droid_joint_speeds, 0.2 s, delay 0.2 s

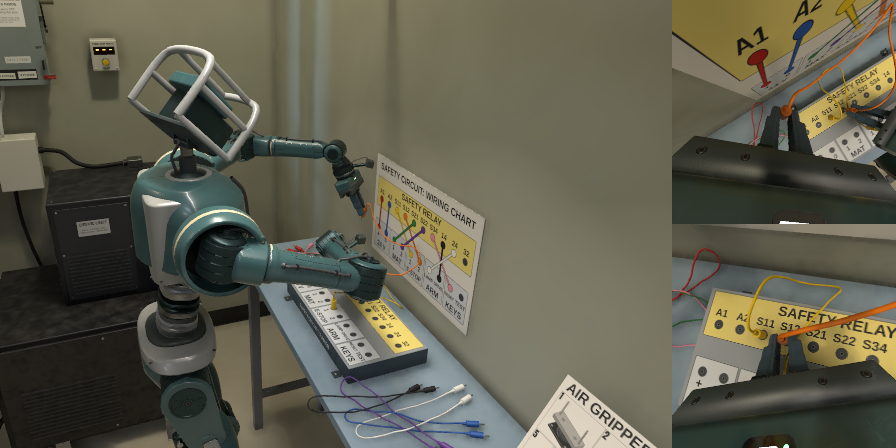R joints 75 12 -99 95 40 -64 72, 493 69 946, 52 25 -82, 42 -91 -1, 12. L joints 93 51 -91 88 91 -65 -7, 588 238 1098, 36 -26 -89, -68 -73 -6, 13. Torso joints 488. Base. Camera -130 -1184 1774, 37 83 -42, 92 -39 3

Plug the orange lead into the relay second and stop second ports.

[0.00, 0.00, 0.00, -0.01, 0.01, 0.00, -0.01, 1.00, -0.01, 0.01, 0.00, 0.00, -0.01, 0.01, 0.00, 1.00, -0.001, 0.000, 0.000, 0.00]
